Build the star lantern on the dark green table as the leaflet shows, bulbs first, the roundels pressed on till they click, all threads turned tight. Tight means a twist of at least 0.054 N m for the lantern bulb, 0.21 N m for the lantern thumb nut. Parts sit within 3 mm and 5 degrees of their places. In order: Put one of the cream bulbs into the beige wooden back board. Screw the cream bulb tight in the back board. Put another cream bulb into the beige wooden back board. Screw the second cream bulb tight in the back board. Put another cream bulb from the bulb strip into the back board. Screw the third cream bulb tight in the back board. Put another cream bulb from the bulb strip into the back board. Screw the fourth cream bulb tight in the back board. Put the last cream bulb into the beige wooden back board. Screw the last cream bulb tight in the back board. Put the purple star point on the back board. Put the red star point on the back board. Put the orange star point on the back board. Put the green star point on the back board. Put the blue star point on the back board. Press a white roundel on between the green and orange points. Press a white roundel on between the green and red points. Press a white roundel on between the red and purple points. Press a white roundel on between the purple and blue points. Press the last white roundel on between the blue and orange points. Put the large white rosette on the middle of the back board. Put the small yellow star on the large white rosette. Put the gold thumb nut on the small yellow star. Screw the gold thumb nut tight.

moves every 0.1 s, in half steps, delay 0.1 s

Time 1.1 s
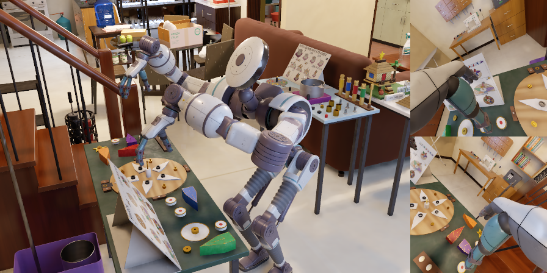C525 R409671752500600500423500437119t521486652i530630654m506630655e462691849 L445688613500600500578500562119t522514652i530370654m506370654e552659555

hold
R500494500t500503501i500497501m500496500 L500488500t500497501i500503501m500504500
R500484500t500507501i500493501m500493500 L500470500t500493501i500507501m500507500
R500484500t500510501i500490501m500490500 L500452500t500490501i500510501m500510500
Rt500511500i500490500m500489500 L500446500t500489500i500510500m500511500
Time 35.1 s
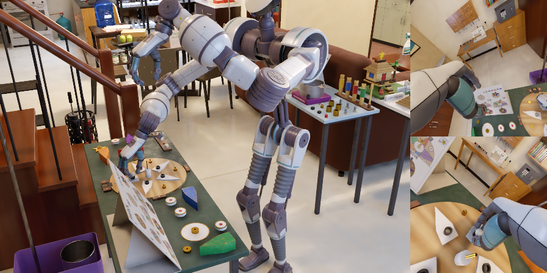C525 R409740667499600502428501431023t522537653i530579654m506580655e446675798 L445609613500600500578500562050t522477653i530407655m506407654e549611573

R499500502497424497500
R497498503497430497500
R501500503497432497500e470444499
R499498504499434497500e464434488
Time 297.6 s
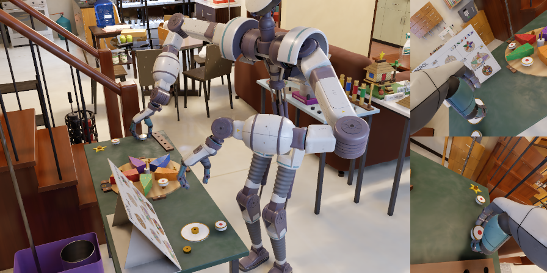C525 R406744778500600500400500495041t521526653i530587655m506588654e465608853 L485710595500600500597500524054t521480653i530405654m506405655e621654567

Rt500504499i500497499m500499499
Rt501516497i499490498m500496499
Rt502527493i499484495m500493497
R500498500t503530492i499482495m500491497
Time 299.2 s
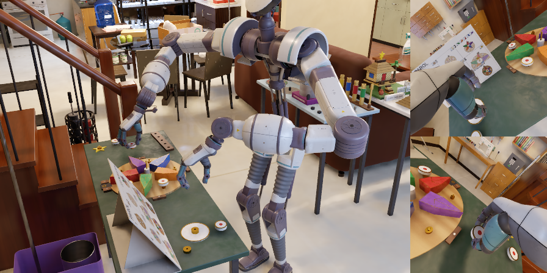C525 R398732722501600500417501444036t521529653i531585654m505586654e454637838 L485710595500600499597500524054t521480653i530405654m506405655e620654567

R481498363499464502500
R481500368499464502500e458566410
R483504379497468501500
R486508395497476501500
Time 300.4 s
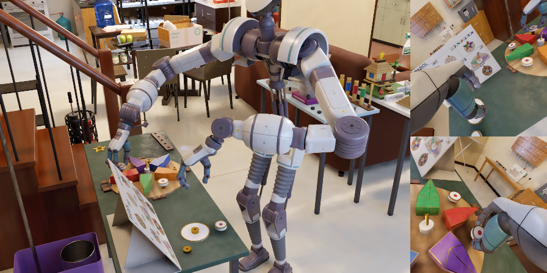C525 R393737682500600500442500419036t521529653i531585654m505586654e443659809 L485710595500600500597500524054t521480653i530405654m506405655e621654567

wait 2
R502502501
R502506501
R500510500
R500512500
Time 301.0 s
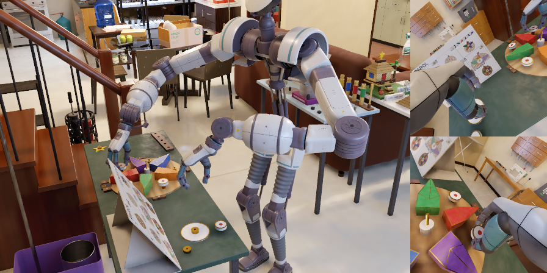C525 R393738682500600500441500419036t521529653i531585654m505586654e443659809 L485710595500600500597500524054t521480653i530405654m506405655e621654567

R500514500
R500512500
R502512501
R500518500
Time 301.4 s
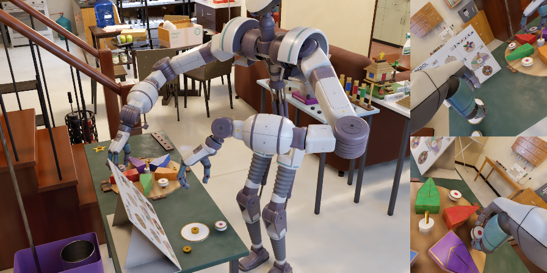C525 R393740682500600500441500419036t521529653i531585654m505586654e443660809 L485710595500600500597500524054t521480653i530405654m506405655e621654567

R500522500
R499522502
R502524501
hold
hold
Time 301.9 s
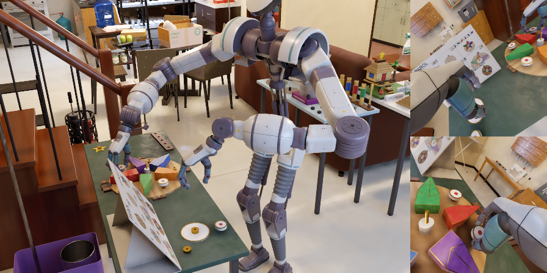C525 R393740682499600500441499419036t521529653i531584654m505586654e443660809 L485710595500600500597500524054t521480653i530405654m506405655e621654567

R502514501
R501508503
R500502500
R502498501
R502496501
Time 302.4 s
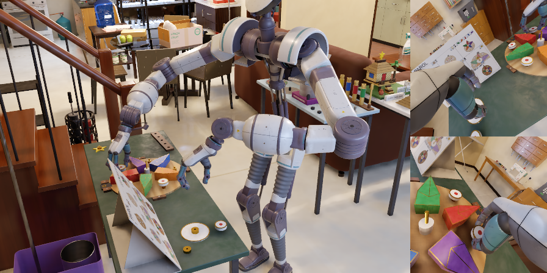C525 R393740682500600500441500419036t521529653i531585654m505586654e443660809 L485711595500600500597500524054t521480653i530405654m506405655e621655567

hold
R500496500
hold
hold
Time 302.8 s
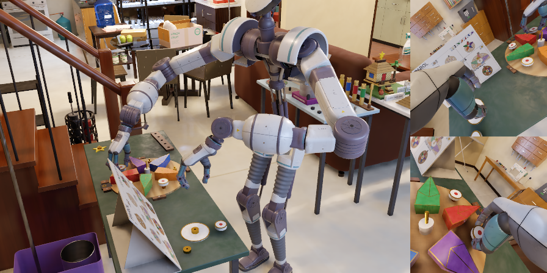C525 R393740682500600500441500419036t521529653i531585654m505586654e443660809 L484710595500600500597500524054t521480653i530405654m506405655e621654567

Rt501515497i499490498m501495499
Rt500501500i500500501m500500501
Rt500499500i500501500m500501500
hold
Rt500500499i500500499m500501499
Rt500500499i500501500
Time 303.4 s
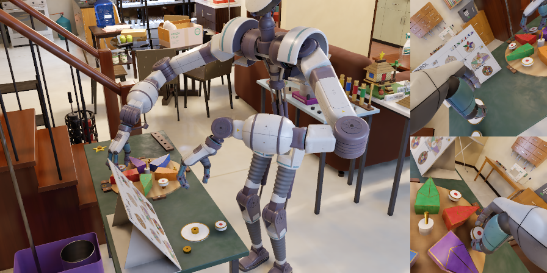C525 R393739682500600500441500419041t521526653i531587655m505588655e443660809 L484710595500600500597500524054t521480653i530405654m506405655e621654567

Rt500496500i500505500m500505500
R500500500t500492500i499510500m500508500
R500486500t500489501i499512500m501510500
R500470504t500491500i499510500m501509500
R495456517500510500500
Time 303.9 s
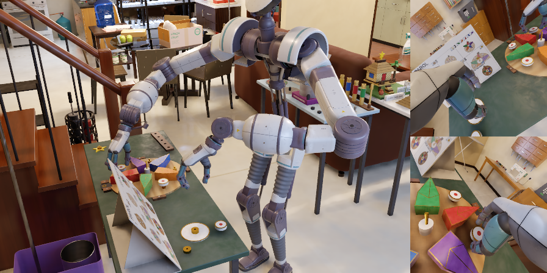C525 R393737682500600500442500419059t521518653i530597655m505597655e443658810 L484710595500600500597500524054t521480653i530405654m506405655e621654567

R491454539501526498500e503470531
R480462572501542498500e511466549
R471476600500556500500e521466562
R468492619500568500500e525468562
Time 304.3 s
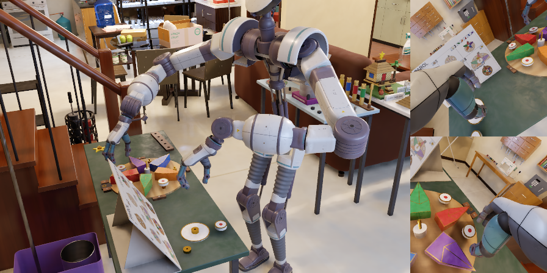C525 R389728693500600500424500435066t521515653i530601655m506601655e445652820 L485710595500600500597500524054t521480653i530405654m506405655e621655567

R463496625500576500500
R462506627501580498500
R464510623503582499500
R462510623504582500500
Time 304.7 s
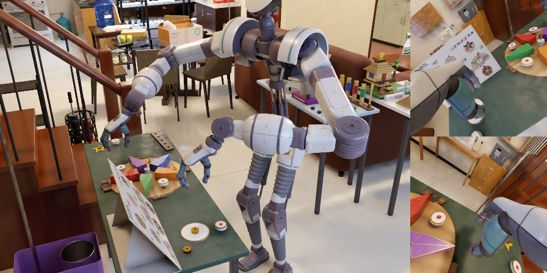C525 R382728720500600499401500485066t521515653i530601655m506601655e450646830 L485710595500600500597500524054t521480653i530405654m506405655e621654567

R464510623503582499500e507486516
R462514627503580499500e506488513
R462518627504578500500e503494508
R466524618504568500500
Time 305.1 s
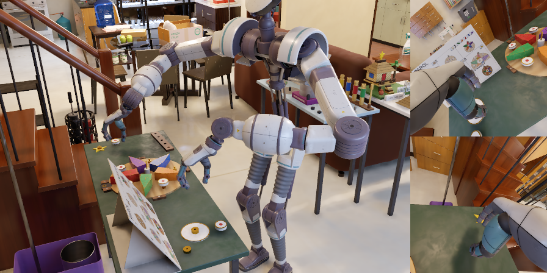C525 R374729747500600498410501544066t521515653i530601655m506601655e452643834 L485710595500600500597500524054t521480653i530405654m506405655e621654567

R471526600503556499500
R481530570503538499500
R488532541503524499500
R495526517503512499500
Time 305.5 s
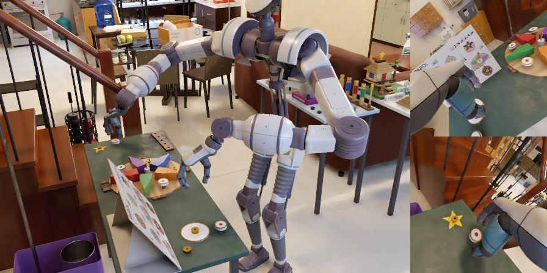C525 R369735765500600499432501573066t521515653i530601655m506601655e452645834 L484710595500600500597500524054t521480653i530405654m506405655e621655567

R499516504
R501508498
hold
R500502500
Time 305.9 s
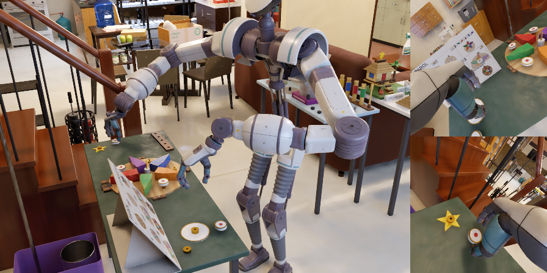C525 R369738766500600500434501575066t521515653i530601655m506601655e452646833 L484710595500600500597500524054t521480653i530405654m506405655e621655567

hold
hold
hold
R500514500t500504500i500498500m500498500
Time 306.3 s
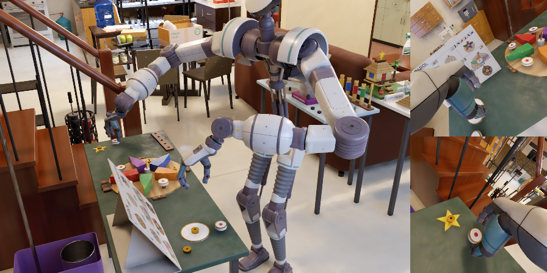C525 R369738767500600500434500575066t521515653i530601655m506601655e452646833 L484710595500600500597500524054t521480653i530405654m506405655e621655567

R503528499t500506500i500495500m500495500
R503530499m500495500
R500520500t500501500i500499500m500499500
R500512500t501507500i500496500m500498500
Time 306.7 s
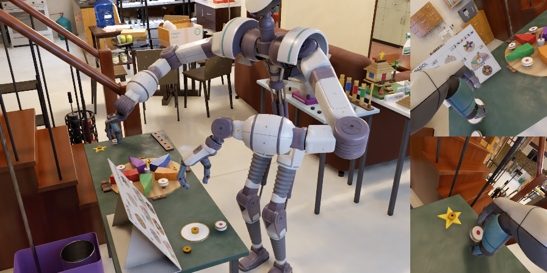C525 R369743766500600500434500575057t521520653i530597655m506597655e452649832 L484710595500600500597500524054t521480653i530405654m506405655e621655567

R500508500t500500501i500498500
Rt500502500i500497500
Rt500498500i501500500
hold
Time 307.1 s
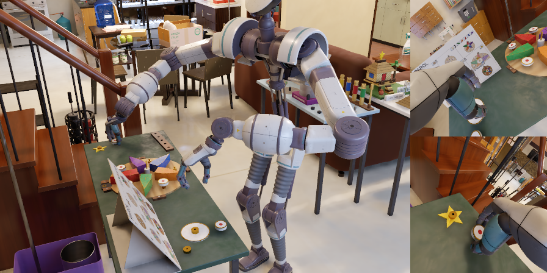C525 R369744766500600500434500575054t521521653i530595655m506595655e452650831 L484710595500600500597500524054t521480653i530405654m506405655e621655567

Ri500501500
Rt500501500i500498500m500498500
Rt500505500i499495500m500495500
Ri500495500m500495500
Rt500504500i500495500m500495500
Rt500504500i500495500m500495500
Ri500495500m500495500
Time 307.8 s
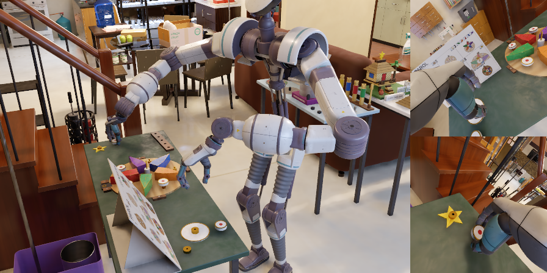C525 R369744766500600500434500575043t522526653i530589655m506589655e452650831 L485710595500600500597500524054t521480653i530405654m506405655e621655567

Rt500504500i500494500m500495500
Rt500505499i500496499m500499499
Rt501517496i500490497m500496498
Rt502528493i500484495m500492497
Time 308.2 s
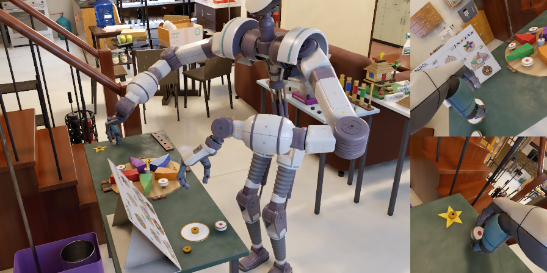C525 R369744766500600500434500575039t521526653i530586655m506586654e452649831 L485710595500600500597500524054t521480653i530405654m506405655e621655567

Rt503530492i499482495m500490497
R500498500t503530492i499480495m500489497
R503484499502498501500
R507470494502496501500
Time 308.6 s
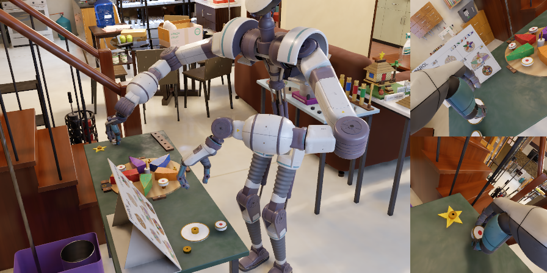C525 R369744766500600500434500575036t521529653i530585655m506586654e452649832 L484710595500600500597500524054t521480653i530405654m506405655e621655567

R523458475500488500500
R543458452498480499500
R565464429500470500500
R580474411500464500500e499492502
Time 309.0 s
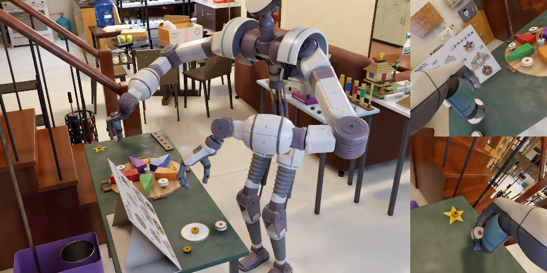C525 R375735759500600500426500567036t521529653i530585655m505586654e453645834 L484710595500600500597500524054t521480653i530405654m506405655e621655567

R588484402500458500500e497500497
R589488400498454499500
R594496399499454497500
R592494399499454497500
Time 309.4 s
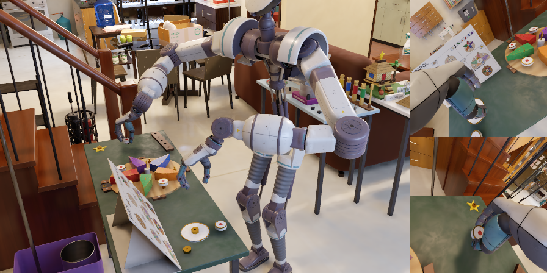C525 R394732738499600500409499540036t521529653i530585655m505586654e452647833 L485711595500600500597500524054t521480653i530405654m506405655e621655567

R592496399500454500500
R589500400498456499500e493536469
R581506410498464499500e490536466
R569510424498470499500
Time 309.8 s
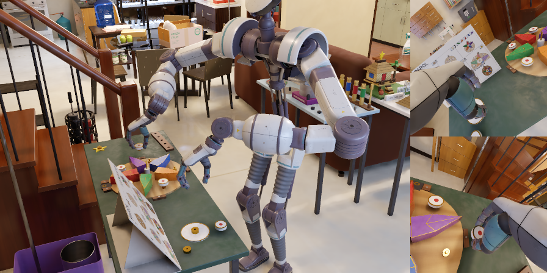C525 R414732717499600500400499509036t521529653i530585655m505586654e451655826 L485710595500600500597500524054t521480653i530405654m506405655e621654567

R549518446499480497500
R528520468499488497500
R514520486
R504514495500498500500
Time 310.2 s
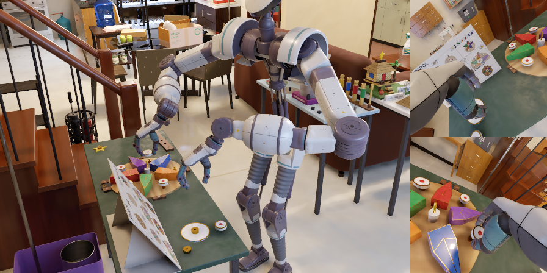C525 R423736707500600501400500495036t521529653i530585655m505586654e451662821 L484710595500600500597500524054t521480653i530405654m506405655e620655567

R498506499
hold
R500500500498500499500
hold
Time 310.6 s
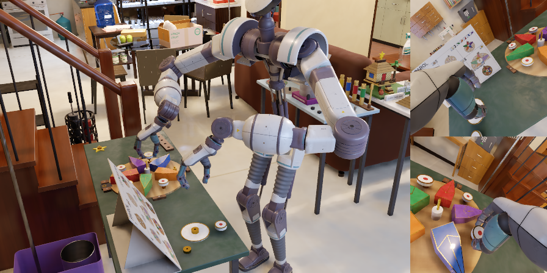C525 R423737706500600500400500495036t521529653i530585655m505586654e451662821 L484710595500600500597500524054t521480653i530405654m506405655e621655567

hold
R503500499
R503502497
R503506497
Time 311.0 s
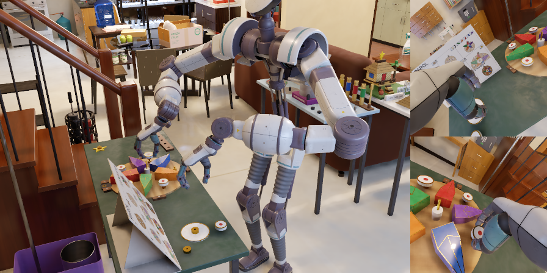C525 R423737706500600500400500495036t521529653i530585655m505586654e451662821 L484710595500600500597500524054t521480653i530405654m506405655e621655567

R500510500
R500512500
R502514501
R500512500
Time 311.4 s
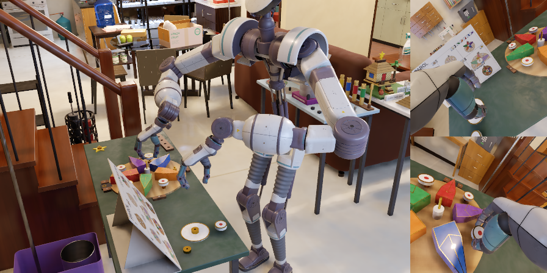C525 R423739706500600500400500495036t521529653i530585655m505586654e451663821 L485710595500600500597500524054t521480653i530405654m506405655e621655567

R500512500
R502516501
R500518500
R500520500t505530491
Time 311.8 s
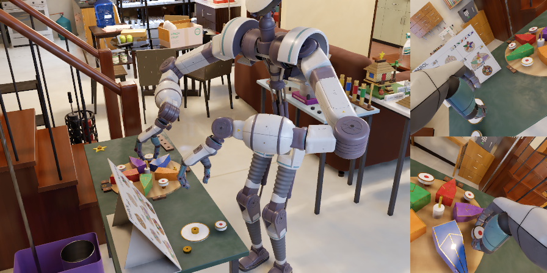C525 R423740706500600500400500495036t520529653i530585655m505586654e452664821 L485710595500600500597500524054t521480653i530405654m506405655e621655567

R500522500t504530491
hold
hold
R502522501
R502524501
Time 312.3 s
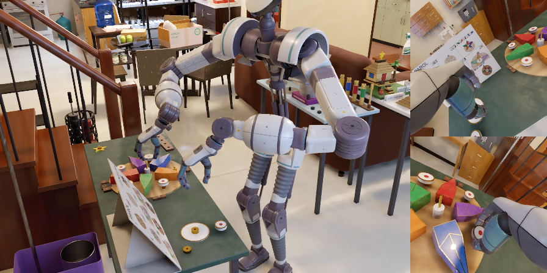C525 R423740706499600500400499495036t520529652i530585655m505586654e452664821 L485710595500600500597500524054t521480653i530405654m506405655e621655567

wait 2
R502516501
R502508501
R500502500
R500498500
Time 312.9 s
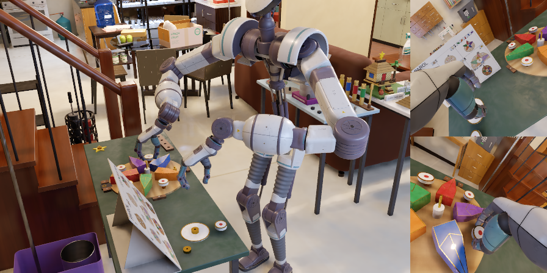C525 R423740706500600500400500495036t521529653i530585655m505586654e452664821 L485710595500600500597500524054t521480653i530405654m506405655e621655566

R502496501
hold
hold
hold
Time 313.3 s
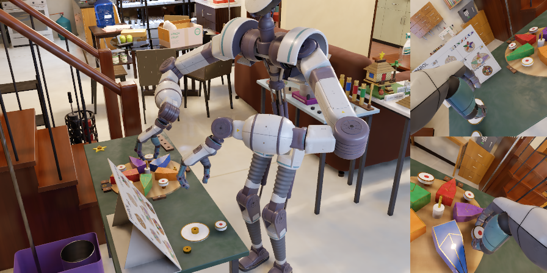C525 R423740706500600500400500495036t521529653i530585655m505586654e452664821 L484710595500600500597500524054t521480653i530405654m506405655e621655566

hold
Rt502523495i500485496m501492498 L509508493502492501500t500501500i500498500m500498500
Rt501508499i500495499m500497499 L517516485502482501500t500505500i500495500m500495500
Rt500499500i500501500m500501500 L525524475500468500500t500506500i500494500m500494500
R501498498 L531530469498458499500
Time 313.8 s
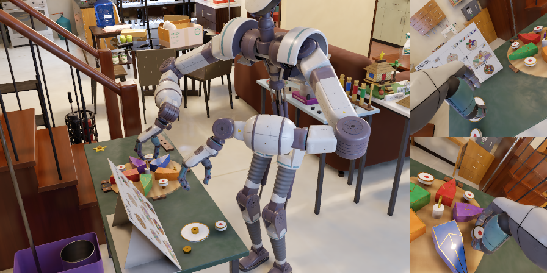C525 R423740706500600500400500495038t521528653i530585655m506586655e452664821 L487712593500600500594500533060t521482653i530402655m506402655e623656567

Ri500501500m500501500 L539534462498446499500t500502500
Rt500500499i500501500m500501500 L543538457500434500500e512524513
Rt500498500i500503500m500503500 L546542456498428499500e503528514
R500500500t500494500i500508500m500507500 L545544458498426499500e494534515
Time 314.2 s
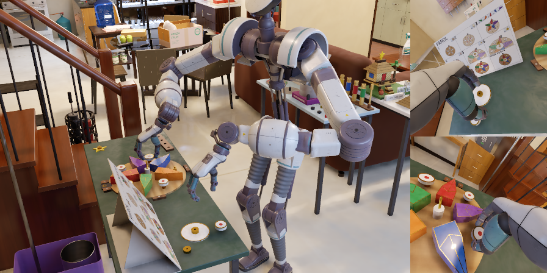C525 R423739706500600500400500495041t521526653i530587655m505588655e452663821 L495719584499600501572500569066t521485653i530399654m506399655e627661570

R499488502t500492501i500508500m500507500 L542546459499426497500e487540516
R499470504t501496501 L540548458497428497500e480544518
R496450516500496500500t501499500 L534548464497436497500e477540519
R490442537502492501500 L527550474499446497500e478538517
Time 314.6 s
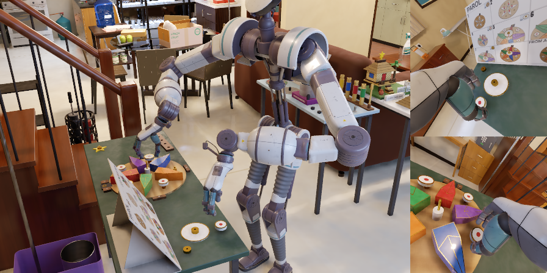C525 R423735706500600500400500495055t521520654i530595655m505595655e451660823 L504729575499600501527499596066t521485653i530399654m506399655e624669574

R475438568500490500500 L517538485496462499500
R466446596500486500500 L509532493497478497500
R462452612500484500500 L503520499498490499500
R460460617499482497500 L500512500
